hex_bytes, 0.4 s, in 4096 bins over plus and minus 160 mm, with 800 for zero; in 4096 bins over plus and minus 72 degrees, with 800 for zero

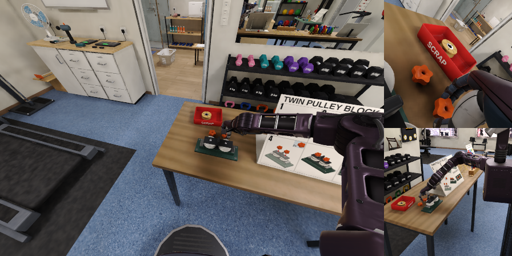R 172 503 427, 0 100 0, -14 0 99, 29, tips 12 18 104, 20 59 105, 6 60 105, -8 33 50, -18 33 45. Base. Camera 525, 0 73 69, 100 0 0

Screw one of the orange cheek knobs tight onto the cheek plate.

8157CA4F97FF80279ED4880C80280280080080080080080080180B7F27FD8017EA800800800
